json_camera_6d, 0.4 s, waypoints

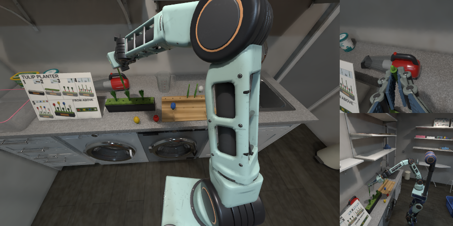R -296 -271 648, -51 -19 84, 80 -46 38, 7. Base. Camera 651, 0 -64 -77
{"arm": {"position": [-0.296, -0.271, 0.648], "rotation": [-0.318, -0.866, -0.386, 0.799, -0.464, 0.382], "gripper": 0.007}, "base": [0.000, 0.000, 0.000]}

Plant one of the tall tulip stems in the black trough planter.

{"arm": {"position": [-0.316, -0.232, 0.660], "rotation": [-0.351, -0.863, -0.365, 0.771, -0.487, 0.410], "gripper": 0.000}, "base": [0.000, 0.000, 0.000]}
